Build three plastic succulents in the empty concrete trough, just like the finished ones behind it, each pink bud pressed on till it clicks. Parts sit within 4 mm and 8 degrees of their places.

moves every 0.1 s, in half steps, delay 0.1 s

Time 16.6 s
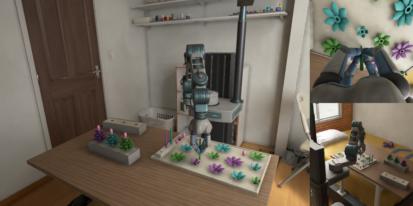C518 R549636484500600499558499419003t500489657i511500657m500511657r489500657e552529543

hold
R500484500
R500464500
R500440500
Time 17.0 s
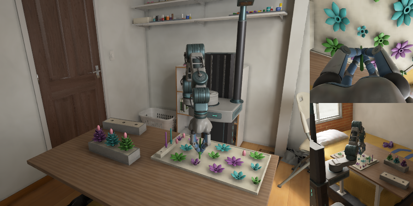C518 R549634484500600499558499419002t500489657i511500657m500511657r489500657e552529544

R498424504
R489410513
R476408527502502499500
R456422548502504499500e478476563
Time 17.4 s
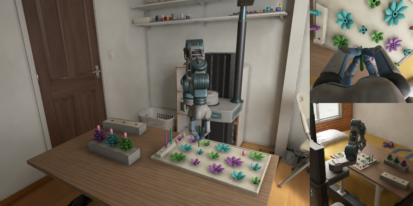C518 R548617486500600499558499419002t500489657i511500657m500511657r489500657e553523551

R440442564502506499500e472480571
R431462576500508500500e472480571
R429476577501508502500e475482569
R428488580503506501500
